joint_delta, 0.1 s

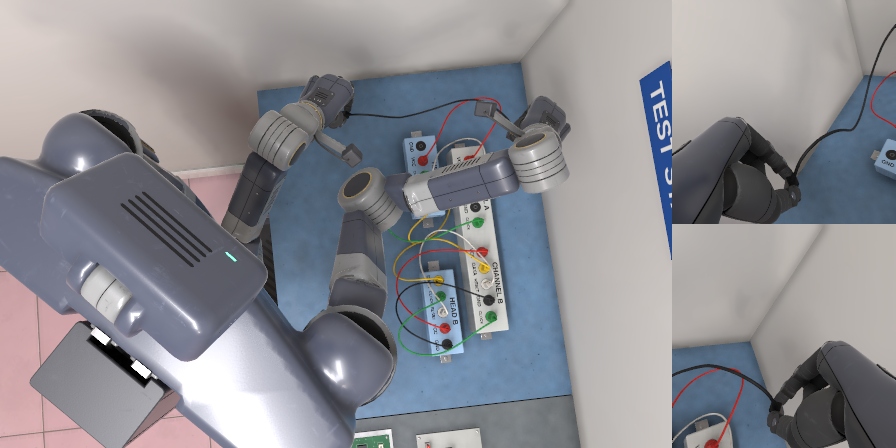R joints -23 56 44 96 -22 -103 -27, 563 -232 1082, -1 10 -100, 100 -2 -1, 1, tips 15 35 124, 16 57 126, 6 45 63, -10 43 56, -22 42 51. L joints -89 40 54 126 -53 -95 13, 398 32 1072, 13 -12 -98, -97 -22 -10, 0, tips 16 -37 125, 15 -59 126, 7 -44 65, -10 -42 58, -21 -41 52. Torso joints 645. Base. Camera 148 -143 2012, 9 7 -99, 61 -79 0

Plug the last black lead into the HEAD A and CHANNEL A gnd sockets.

R507472568577536452505499t501513496i502486495m500500500r500500500l501500501 L485493517480574544548499t501492498i501509497m500500500r500499500l500500500 B500500500
